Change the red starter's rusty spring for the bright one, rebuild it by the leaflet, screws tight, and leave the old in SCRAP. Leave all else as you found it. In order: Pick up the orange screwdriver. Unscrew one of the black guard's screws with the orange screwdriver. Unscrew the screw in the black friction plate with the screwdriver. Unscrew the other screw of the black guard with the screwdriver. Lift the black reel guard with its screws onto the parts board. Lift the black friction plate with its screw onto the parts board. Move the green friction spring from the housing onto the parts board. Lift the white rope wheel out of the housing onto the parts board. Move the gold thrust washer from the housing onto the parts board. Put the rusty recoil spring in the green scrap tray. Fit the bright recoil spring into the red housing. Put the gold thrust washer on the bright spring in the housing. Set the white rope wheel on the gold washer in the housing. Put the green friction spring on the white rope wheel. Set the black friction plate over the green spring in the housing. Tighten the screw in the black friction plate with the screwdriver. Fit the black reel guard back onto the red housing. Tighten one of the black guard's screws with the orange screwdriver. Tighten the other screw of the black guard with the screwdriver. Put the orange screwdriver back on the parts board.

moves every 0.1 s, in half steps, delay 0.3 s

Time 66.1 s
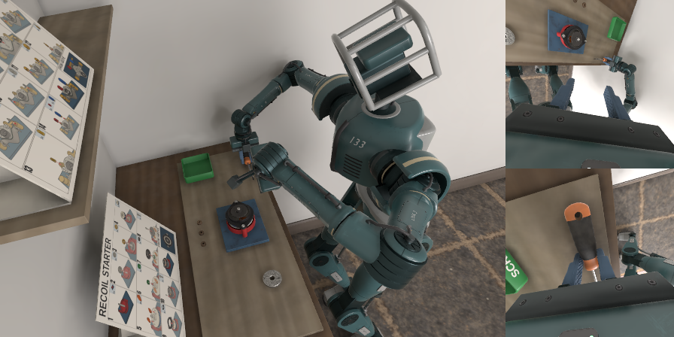C542 R470752540500600500597500526027e526680588 L489668429484576563481435573056e550642342

R506412448491560487500
R507432428488582482500
R506446419487596480500
R505452415485602478500
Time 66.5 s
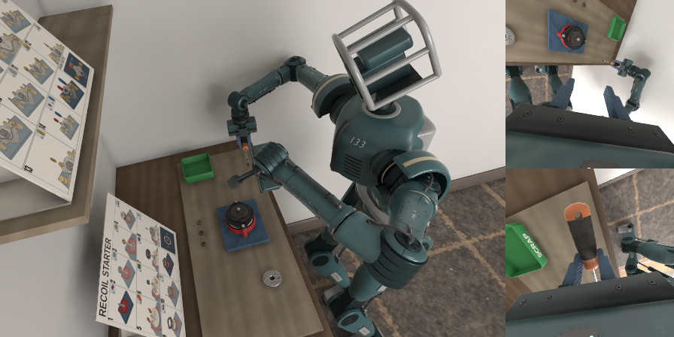C542 R471733538501600499599499515027e527676588 L489668429484576563481435573056e550642342

R504452413484602477500e459516472
R505452412486602476500
R506452409488602475500
R508458405490600468500
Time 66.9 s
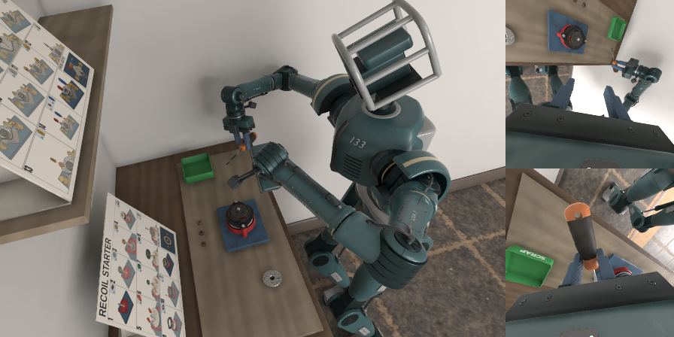C542 R472719519511598483582481446027e517683583 L489668429484576563481435573056e550642342

R512464400490598461500
R519472396491594451500
R522476393492590445500
R524478389491588441500
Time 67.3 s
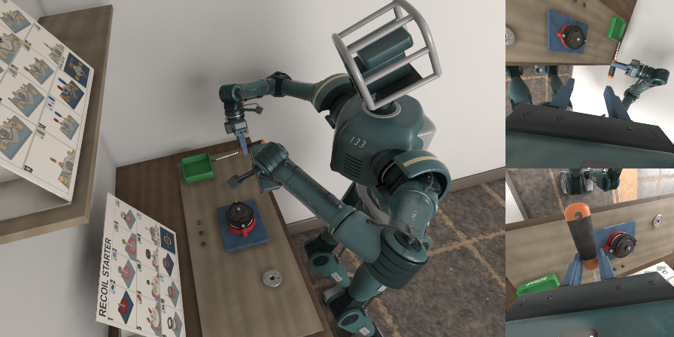C542 R473711503513594469529467410027e509685576 L489668429484576563481435573056e549642341

R523478388491590441500
R521480392491588443500
R520480394491584443500 L499502503
R517482407491574448500 L496518515
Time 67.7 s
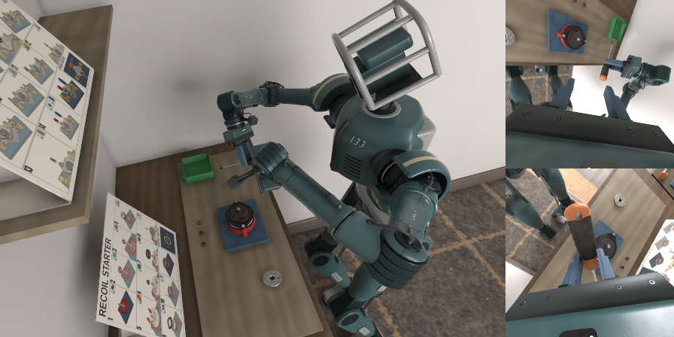C542 R478705480522586453456466417027e499690566 L489668429484576563481435573056e550642342

R513486426492560460500 L493536529
R504492459495536479500 L490552543503500501500
R501496487 L488556547
R500498500499502498500 L489554544
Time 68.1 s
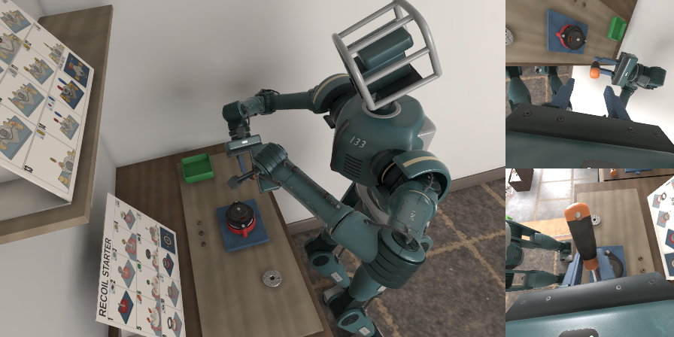C542 R483701456520573434406494465027e494693557 L489670431484576563481435573056e549642342

L490544536
L495524521
hold
hold
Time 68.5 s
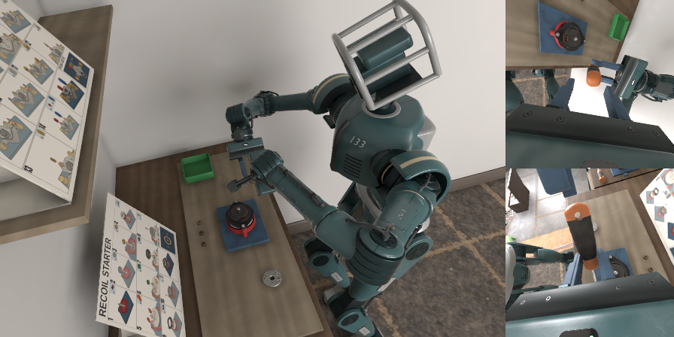C542 R483700453517570431403500475027e493694556 L486682440484575564481434573056e542644345

hold
L500500500
L495510511e492492510
L486530529
L479542543
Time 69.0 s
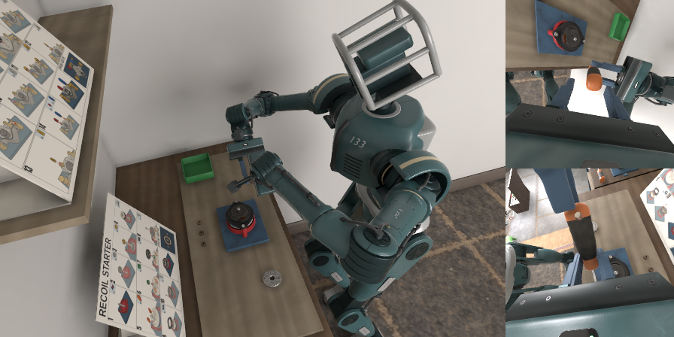C542 R483700453517570431403500475027e493694556 L486684441484575564481434573056e540645346

L478548546
L484536537498500501500
R500500500 L492518517
hold
